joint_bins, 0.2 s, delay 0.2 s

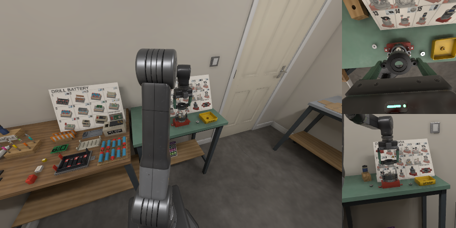R joints 22 33 66 0 81 -26, 535 -265 1012, 0 0 -100, 6 -100 0, 96. Torso joints 370. Base. Camera -84 -24 1427, 78 -21 -59, -26 -97 0

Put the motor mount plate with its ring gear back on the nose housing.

128 128 128 128 128 128 200 128 128 128 128
